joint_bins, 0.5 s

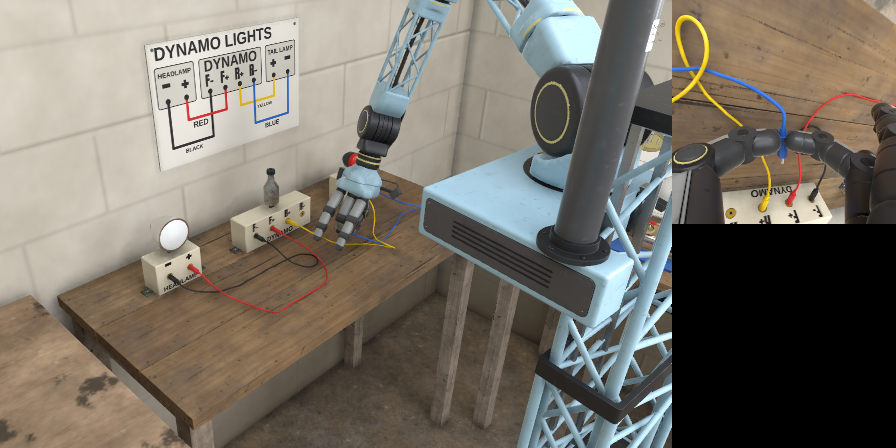R joints 26 60 19 113 10 16 -137, 605 -4 918, -3 34 -94, -38 87 33, 3, tips 0 -15 156, 30 101 174, 0 11 159, -30 100 173. Torso joints 754. Base. Camera -369 865 1692, 66 -56 -50, -64 -77 3

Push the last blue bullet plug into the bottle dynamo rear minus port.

174 177 161 68 147 195 122 0 128 128 128 128 126 129 128 128 128 128 126 129 128 128 128 128
